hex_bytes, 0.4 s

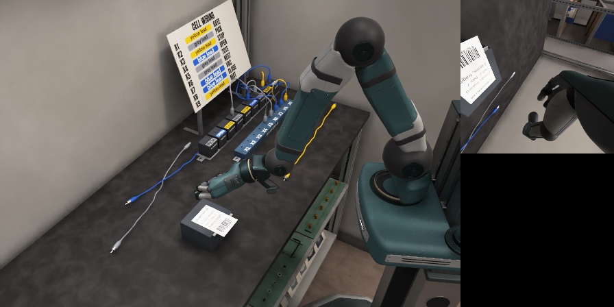R -78 824 870, -62 49 61, -69 2 -72, 17, tips 17 25 106, 17 69 107, 6 43 74. Base. Camera 1027, 0 63 77, 100 0 0

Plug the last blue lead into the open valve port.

71B882ADB943BCDC70D28800800800800800800800800800800800800
